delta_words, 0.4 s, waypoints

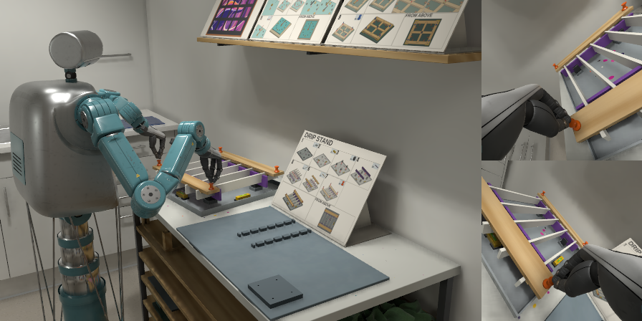R -117 557 1669, 0 100 0, 62 0 78, 0, tips 14 44 123, 22 50 125, 5 49 124. L -357 558 1989, 0 100 0, -69 0 -73, 0, tips 13 -45 122, 21 -49 125, 4 -49 125. Base. Camera 687, -1 28 96, 100 2 0

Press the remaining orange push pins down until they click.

R up 13t503516493i498488494m500495497 L up 13 tipaway 0t504487494i499512494m501505497 B500500500
